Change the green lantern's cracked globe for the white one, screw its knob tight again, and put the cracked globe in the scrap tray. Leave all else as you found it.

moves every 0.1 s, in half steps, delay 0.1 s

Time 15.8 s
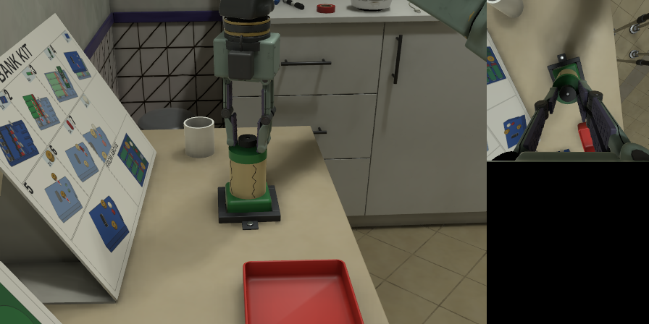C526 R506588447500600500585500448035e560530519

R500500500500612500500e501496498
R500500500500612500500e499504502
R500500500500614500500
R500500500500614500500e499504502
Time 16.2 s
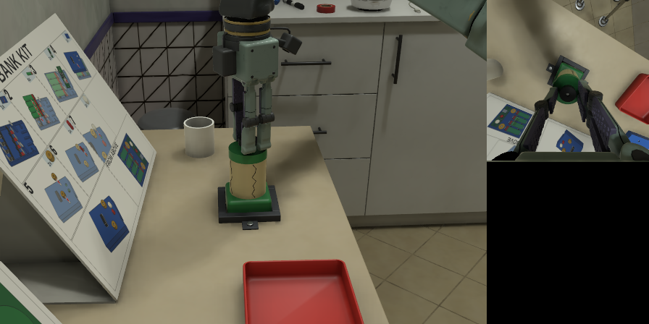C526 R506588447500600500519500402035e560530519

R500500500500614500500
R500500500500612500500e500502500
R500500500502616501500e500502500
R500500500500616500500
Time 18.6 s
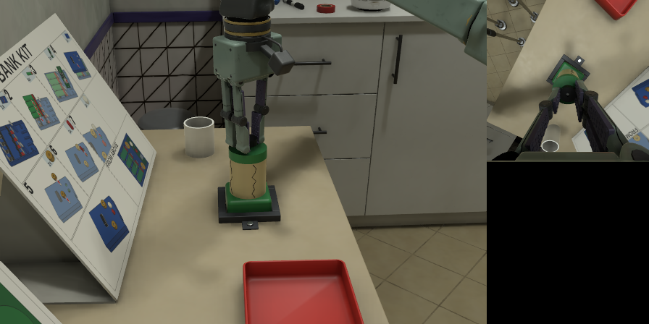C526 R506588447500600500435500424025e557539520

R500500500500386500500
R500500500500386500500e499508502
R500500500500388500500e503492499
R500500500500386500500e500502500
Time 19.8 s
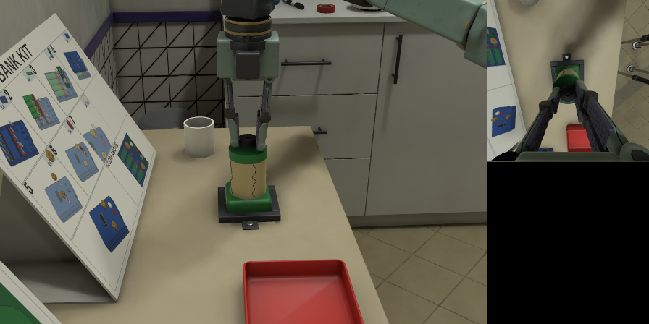C526 R505588447500600500596500529025e556543520

R500500500501386498500e498500499
R500500500500388500500e498502499
R500500500500388500500e499494497
R500500500500388500500e498502499
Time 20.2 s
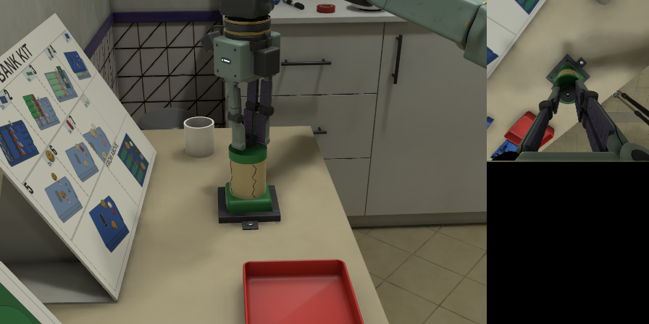C526 R505588447500600500554500584025e556542520

R500500500500386500500e500500500
R500500500500388500500e499494497
R500500500500388500500e497504498
R500500500500386500500
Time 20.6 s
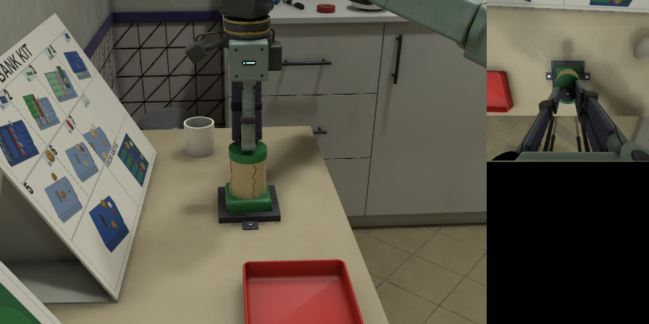C526 R505587447500600500476500597025e556542520

R500500500500392500510e491526499
R500500500500430500500
R500500500502470501500
hold
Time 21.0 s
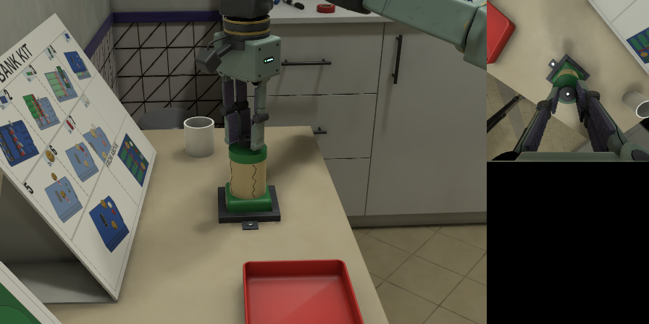C526 R505587447500600500430500572035e555546520

R500500500500510500500
R500500500500548500500
R500500500500586500500e509478504
R500500500500608500500
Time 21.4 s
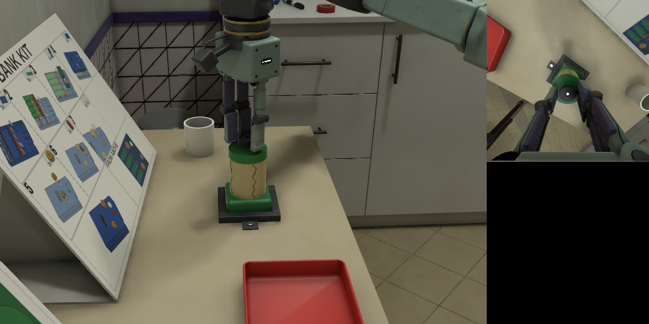C526 R505588447500600500457500590035e555544520

R500500500500610500500e510468499
R500500500500612500500
R500500500500612500500e513464499
R500498500499614502500
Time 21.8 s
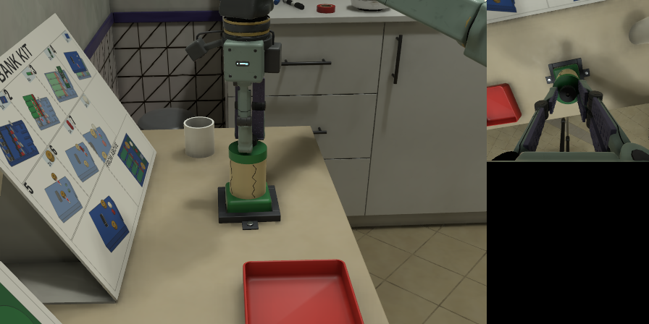C526 R505588447500600500535500594035e557537520

R500498500500614500500e514462497
R501500498500612500500
R500500500500614500500
R500500500500612500500e503492499
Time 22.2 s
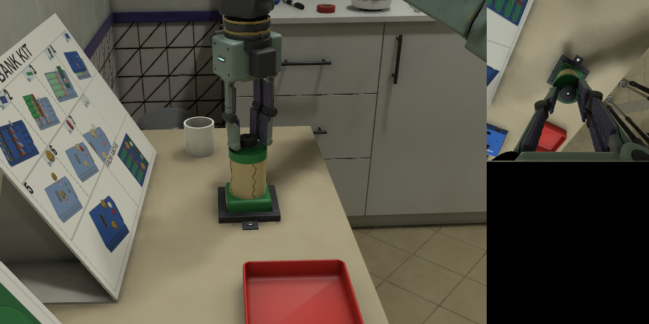C526 R506588447500600500592500538035e560530519

R499500502500616500500
R500500500500614500500e499504502
R500500500500616500500
R500500500500612500500e500502500
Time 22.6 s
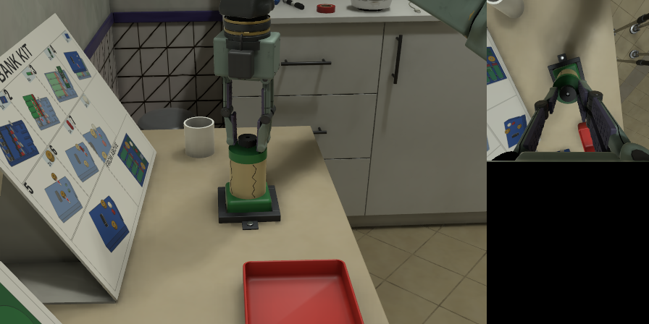C526 R506588447500600500590500457035e560530519

R500500500500612500500e500500500
R500500500500614500500e497508501
R500500500500616500500e497506501
R500500500500616500500
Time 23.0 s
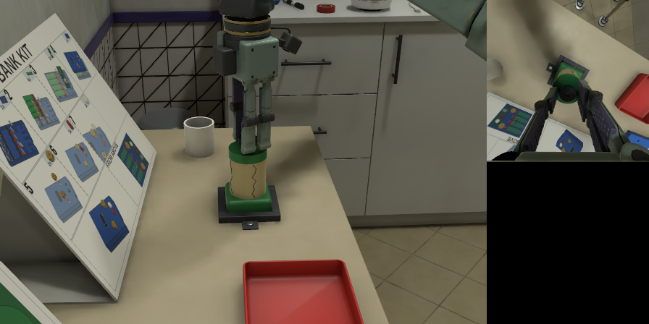C526 R505587447500600500520500402035e560531519

R500500500500614500500e500498500
R500500500500614500500
R500500500500612500500e497508501
R500500500500614500500
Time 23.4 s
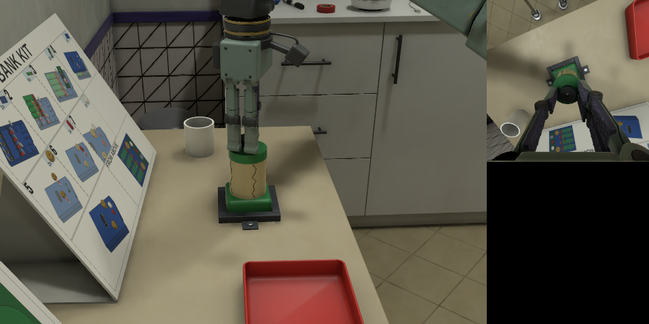C526 R506587447500600500442500419035e560530519

R500500500500614500500e497506501
R500500500500614500500e499504502
R500500500500616500500
R500500500500614500500
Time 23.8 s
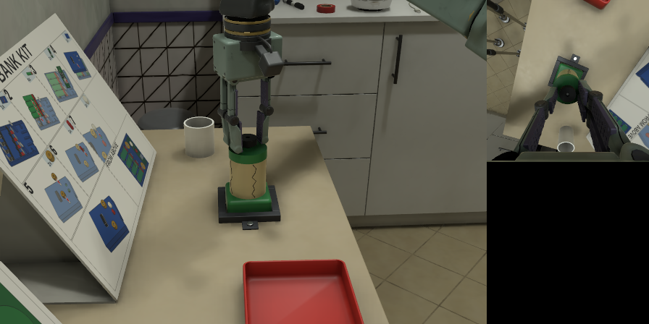C526 R505588447500600500401500488035e560530519

R500498500500604500482e513462491
R502500501500566500500
hold
R500502500500502500500
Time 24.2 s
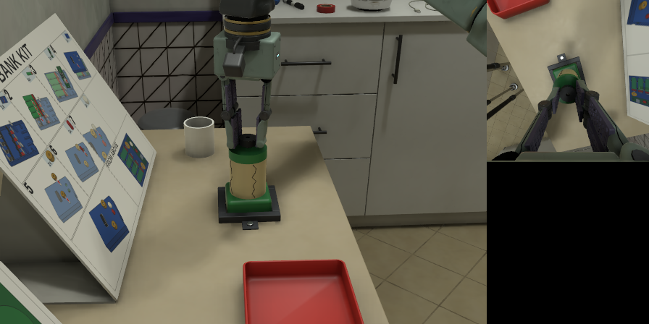C526 R506587447500600500404500528026e562524518

hold
R500500500500498500500
hold
R500500500500492500500
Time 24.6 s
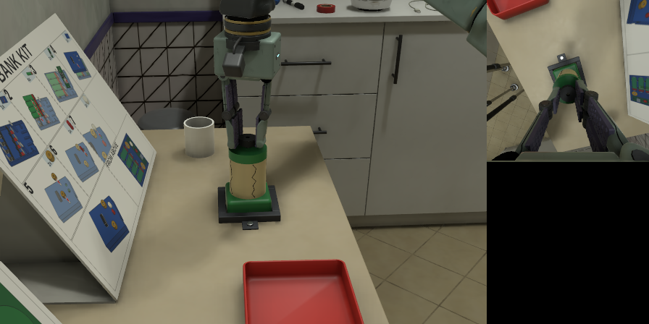C526 R506587447500600500404500527025e562525518

R500500500500454500500
R500500500500412500500e488532507
R500500500500390500500
R500500500500388500500e487538506
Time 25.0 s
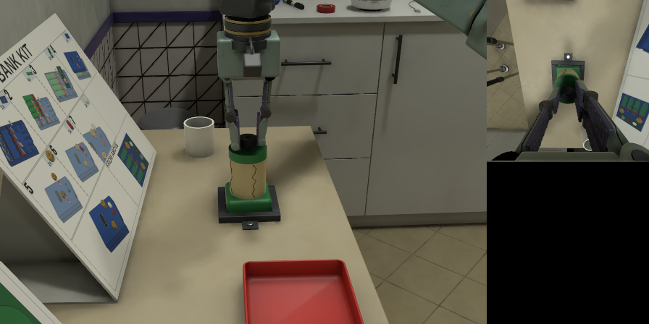C526 R506587447500600500403500476025e560530519

R500500500500386500500
R500500500500388500500e489534502
R500500500500386500500
R500500500500384500500e488530500
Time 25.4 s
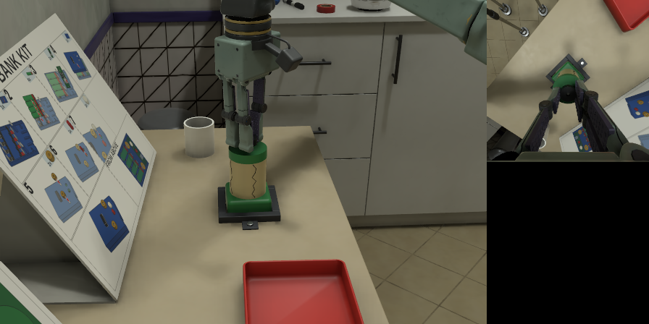C526 R506587447500600500452500412025e558538520

R498500499501388498500
R500500500501386498500e491522499
R500502500500388500500e502498501
R500502500500388500500e502498501
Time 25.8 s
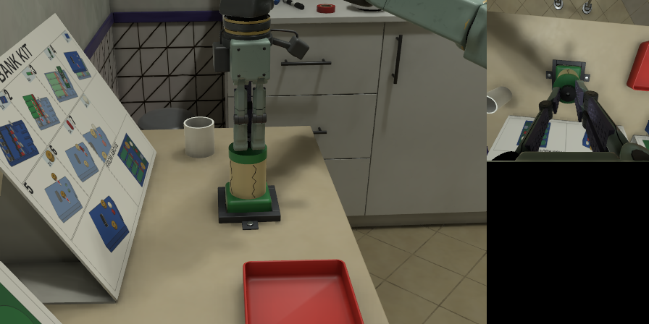C526 R505587447500600500540500409025e556542520

R501500498500386500500e497504498
R500500500500386500500e501494498
R500500500500388500500e500500500
R500500500500388500500e499508502
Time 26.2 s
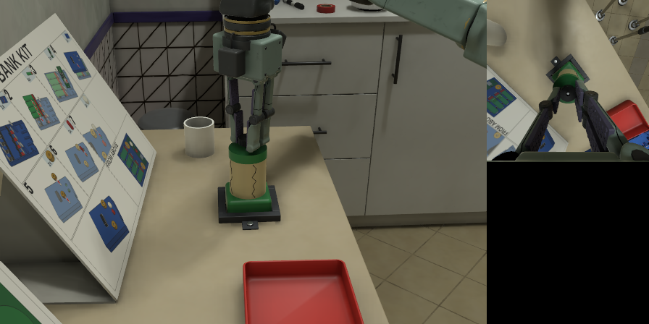C526 R505587447500600500590500457025e556542520

R500500500500384500500e501494498
R500500500500386500500e500500500
R500500500500388500500e499508502
R500500500500386500500e499494497
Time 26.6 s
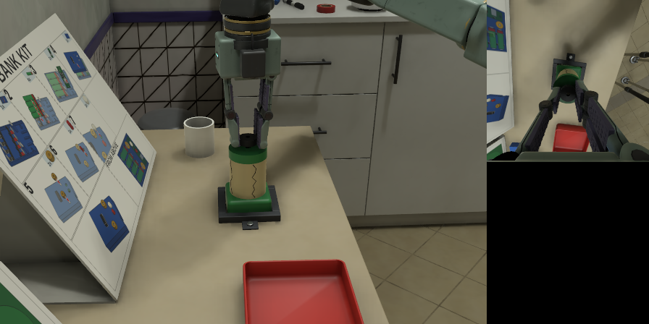C526 R505587447500600500592500538025e556543520

R500500500500388500500e502498501
R500500500500386500500e499508502
R500500500500388500500e499494497
R500500500500388500500e500498500
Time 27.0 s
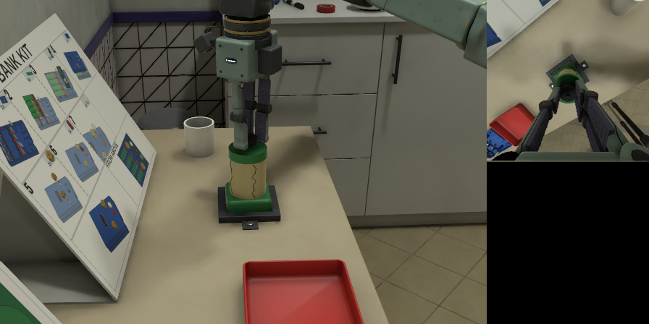C526 R505587447500600500526500597025e556542520

R500500500500386500500e499508502
R500500500500386500500e502498501
R500500500500386500500e502498501
R500500500500394500510
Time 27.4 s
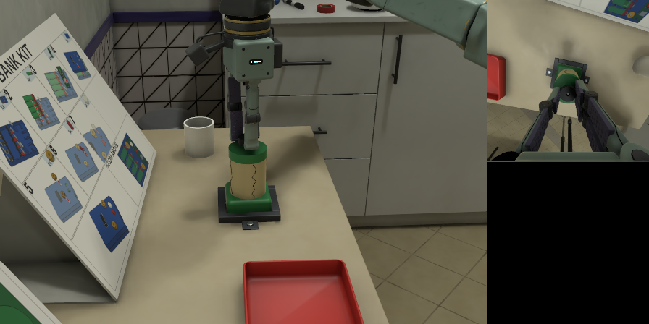C526 R506587447500600500456500590025e556542520

R500502500500430500500e494516498
R500502500500472500500
R500500500
R500498500500510500500
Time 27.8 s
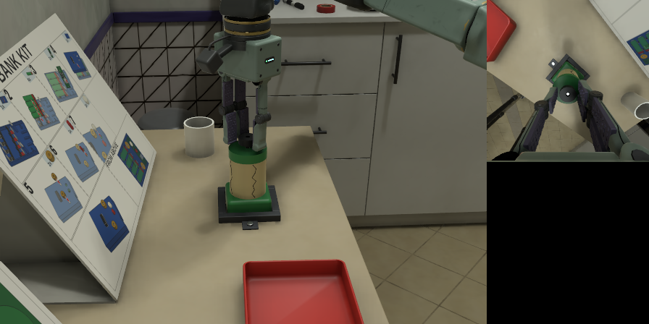C526 R506587447500600500430500571035e555544520

R500500500500546500500
R500500500500584500500e507476500
R500500500500608500500
R500500500500614500500e513462499
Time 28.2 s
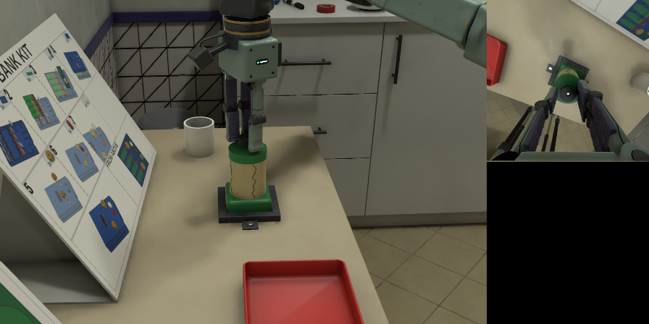C526 R505587447500600500475500597035e556540520

R500500500500612500500
R500498500500614500500e512462496
R500500500500614500500
R500500500500614500500e513462494
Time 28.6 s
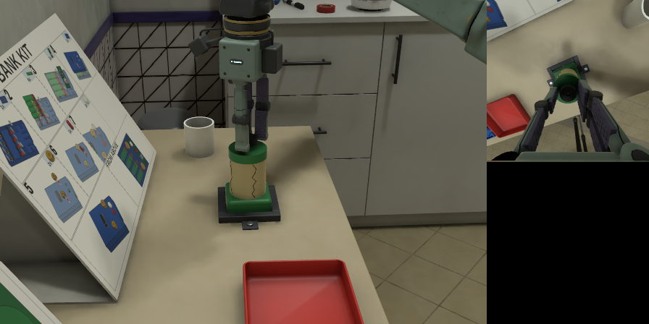C526 R505587447500600500563500578035e559533519

R500500500500612500500e507480497
R500500500500612500500e503494499
R500500500500612500500
R500500500502614501500e499504502
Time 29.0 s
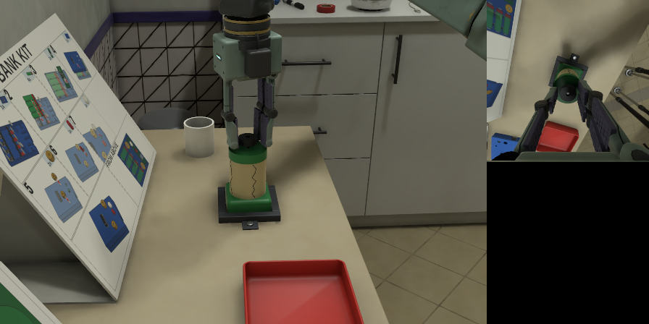C526 R505587447500600500598500518035e560529519

R500498500502616501500
R500502500500616500500e498508503
R499500502500614500500
R500500500500614500500e498510503
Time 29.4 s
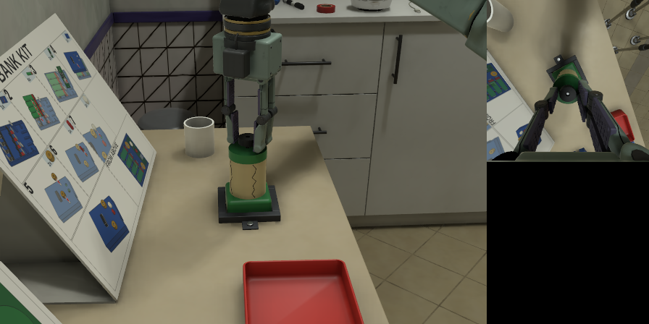C526 R505587447500600500573500432035e560530519

R500500500500612500500
R500500500500616500500e503494499
R500500500500616500500e500500500
R500500500500614500500e500502500
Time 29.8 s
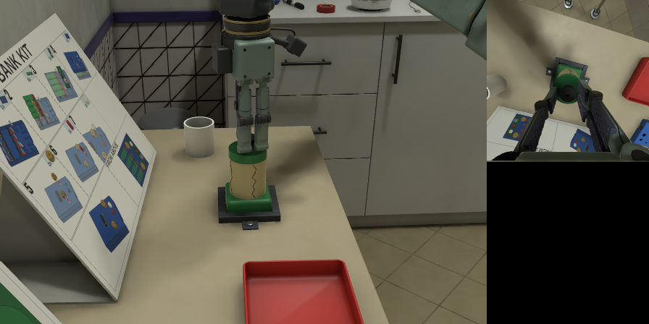C526 R506587447500600500509500400035e560530519

R500500500500614500500e497510501
R500500500500614500500
R500500500500612500500e499506502
R500500500500612500500
